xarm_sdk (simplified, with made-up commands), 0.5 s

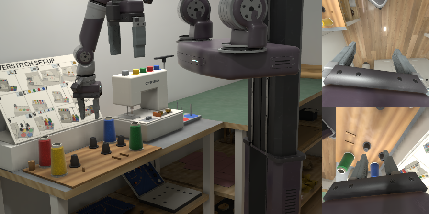R 433 -281 163, -4 -9 -100, 94 -34 -1, 41. L 374 181 432, 0 0 -100, -40 92 0, 94. Base. Camera 582 1254 537, -26 -94 -23, -96 27 -3
right.set_servo_cartesian([432.7, -280.6, 163.0, -179.6, 5.7, 70.0])
right.set_gripper_position(370)
left.set_servo_cartesian([374.4, 181.5, 432.4, 179.9, 0.0, -156.6])
left.set_gripper_position(850)
base.move(0.0, 0.0, 0.0)

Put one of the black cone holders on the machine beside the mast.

right.set_servo_cartesian([496.9, -205.4, 92.7, -180.2, 8.0, 75.9])
left.set_servo_cartesian([374.3, 182.0, 432.2, 179.9, -0.1, -156.6])
base.move(-0.1, 0.0, 0.0)
